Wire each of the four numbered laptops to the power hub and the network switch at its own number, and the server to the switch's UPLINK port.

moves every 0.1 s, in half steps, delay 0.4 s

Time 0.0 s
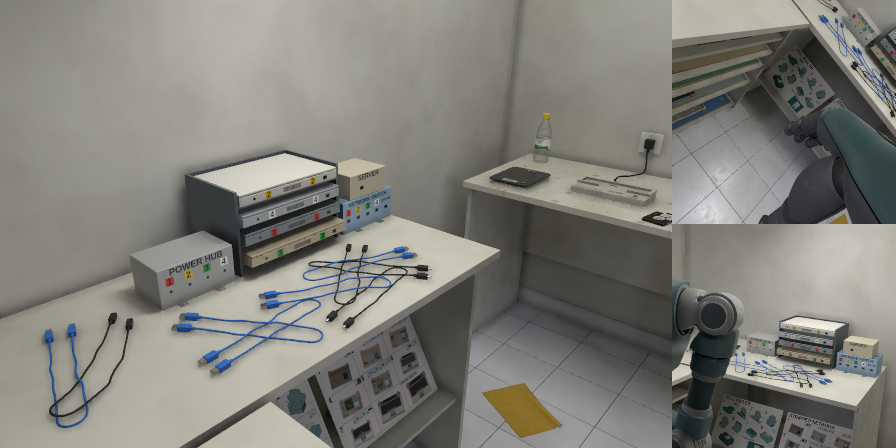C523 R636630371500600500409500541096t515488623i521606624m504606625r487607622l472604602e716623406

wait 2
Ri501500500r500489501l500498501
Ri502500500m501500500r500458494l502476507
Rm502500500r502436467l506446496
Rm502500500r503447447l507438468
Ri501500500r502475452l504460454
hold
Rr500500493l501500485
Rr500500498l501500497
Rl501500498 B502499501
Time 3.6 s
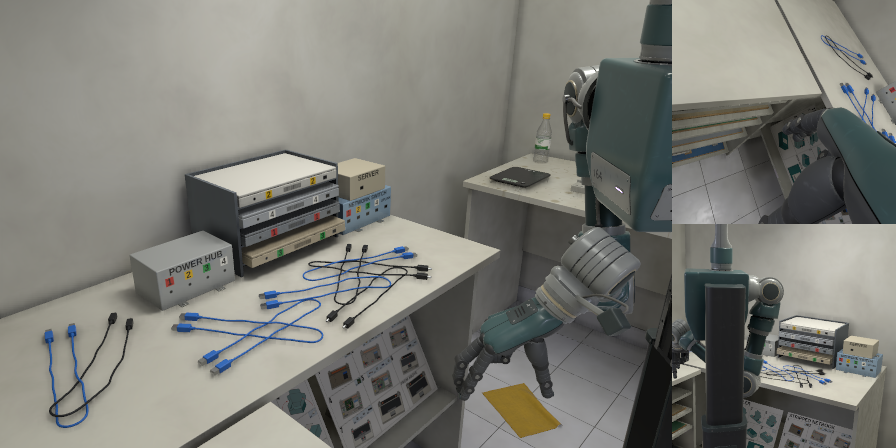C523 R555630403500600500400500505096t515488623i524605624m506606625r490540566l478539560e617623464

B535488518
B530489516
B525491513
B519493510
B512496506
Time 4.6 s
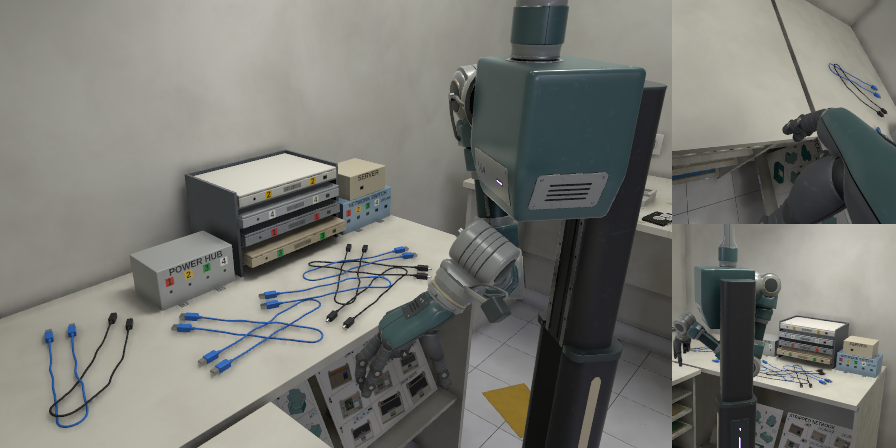C523 R523630407500600500400500491096t515488623i524605624m506606625r490540566l478539560e575623475

R500500500
R498500499499500502500
R494496498500498506500
R486492497501494511500
R476490496501490517500
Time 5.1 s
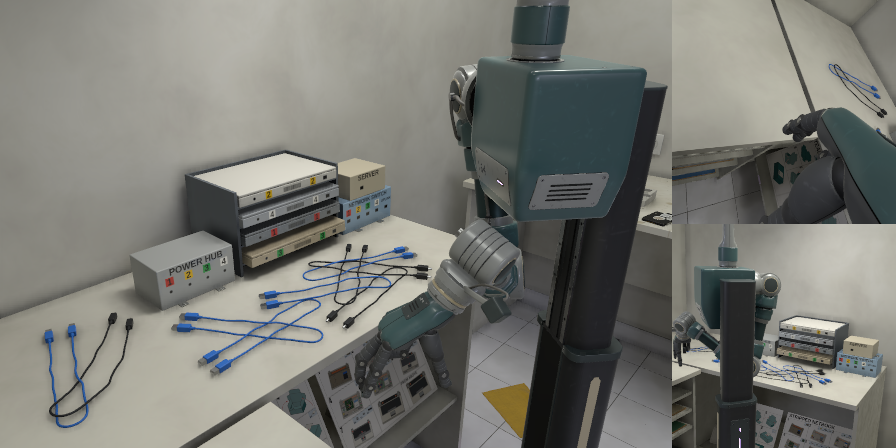C523 R523630406500600500400500491096t515488623i524605624m506606625r490540566l478539560e575623475

R468484494500486525500e482504517
R463478492501484530500e480506521
R459472490501480536500e471506524
R456464487502478543500e463506530
R454456485503474547500e457504534
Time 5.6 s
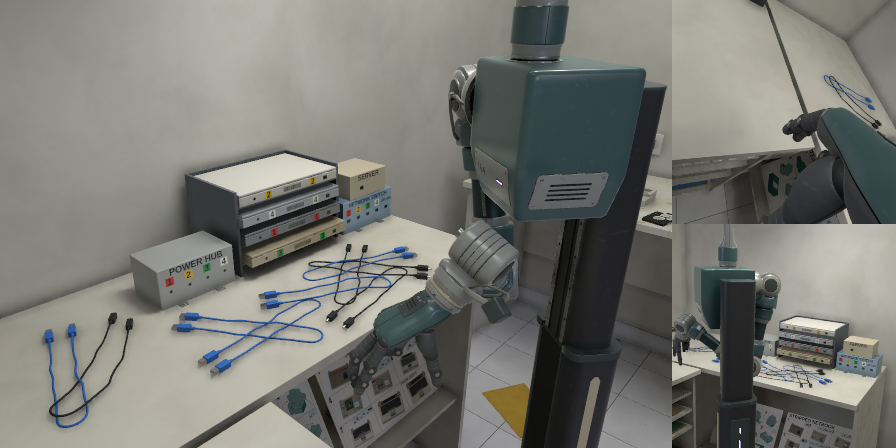C523 R519628406492600500401492486096t515488623i524605624m506606625r490540566l478539560e572623477

R458450482506470553500e453502539
R462442481508468558500e447500544
R469436479511464563500e442498546
R479432476513460568500e439494551
R492432472516458571500e435488554
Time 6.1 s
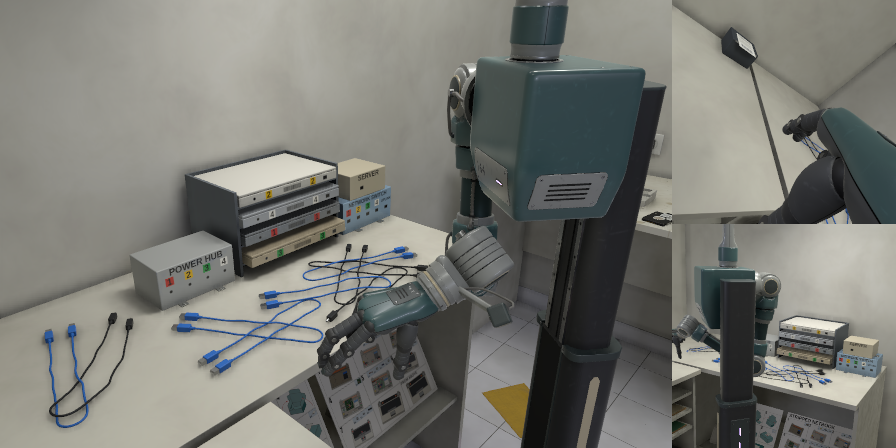C523 R506619403458591497415459467096t515488623i524605624m506606625r490540566l478539560e564625484

R507434473519458574500e433482556
R523442474525456578500e432478559
R538454475528452581500e431472561
R551466479531450582500e428464562
R565478484533450585500e425456561
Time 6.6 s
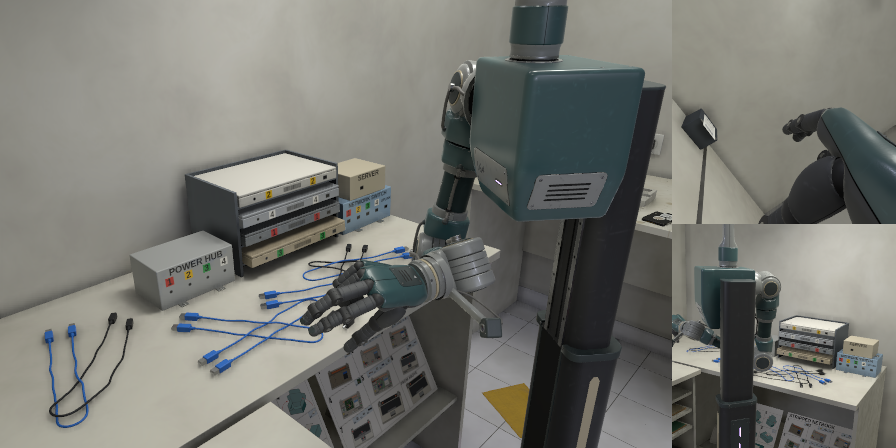C523 R497600396417553483467428439096t515488623i524605624m506606625r490540566l478539560e548623496

R575496491536448588500e423446559
R579520503540446589500e427438560
R574546518542448588500e433432562
R564570534547448585500e438428559
R548588552550450584500e445422557
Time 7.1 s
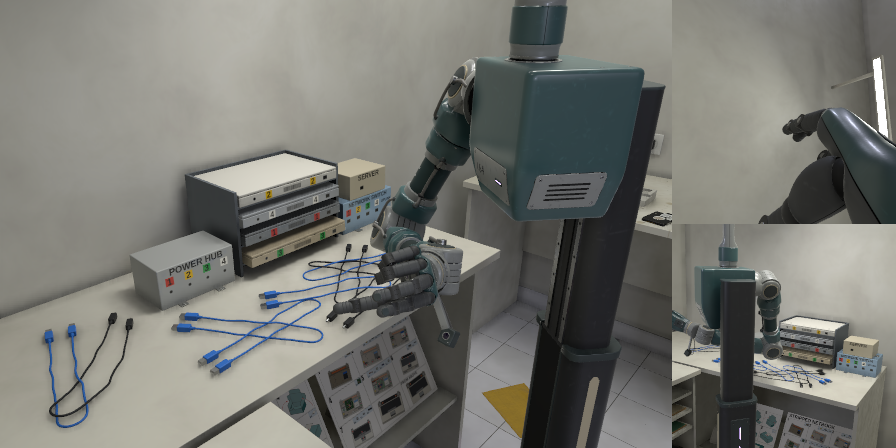C523 R508586389414493449548454425096t515488623i524605624m506606625r490540566l478539560e529615512

R531598572553450581500e453420558
R508608589556454578500
R485608607560458573500
R465602623561460569500
R447590634563462563500
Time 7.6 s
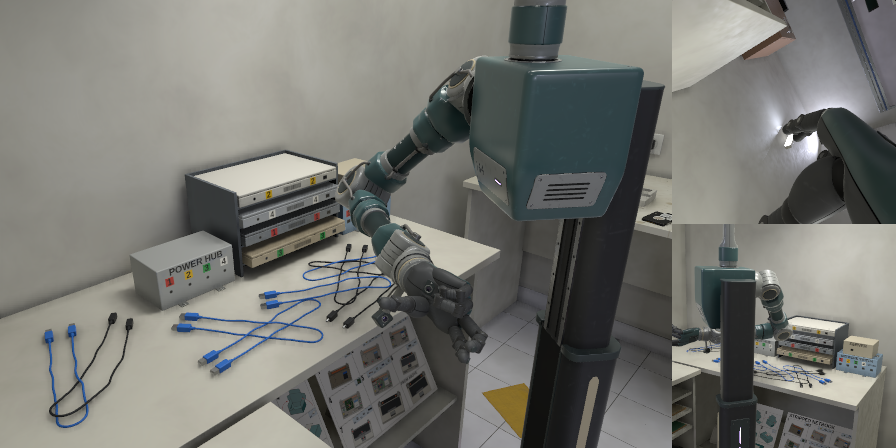C523 R528600395467472410582539458096t515488623i524605624m506606625r490540566l478539560e512597528

R435574643563466557500
R424556650564472553500
R419538652564476549500
R419520652562480542500e513434538
R423502647559486537500e516438535
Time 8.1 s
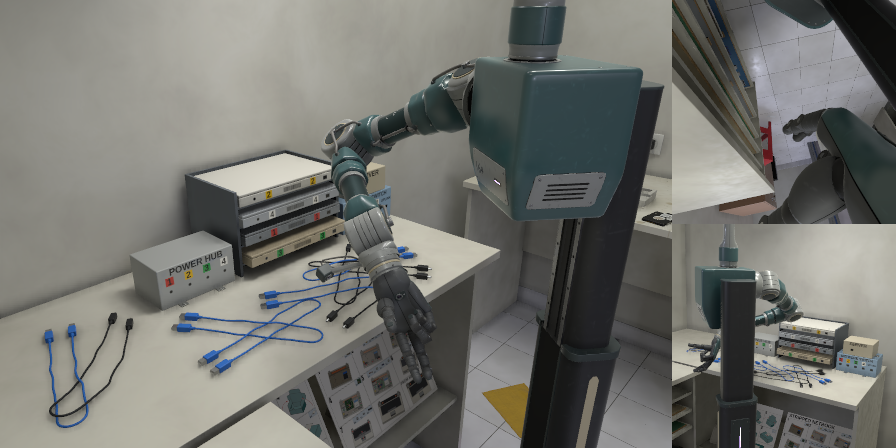C523 R524629426511520403540589522096t515488623i524605624m506606625r490540566l478539560e506575544

R428488640558490534500e519446532
R436476633556492529500
R446466623551496525500
R455462609545498522500
R465460598542500518500e523472520
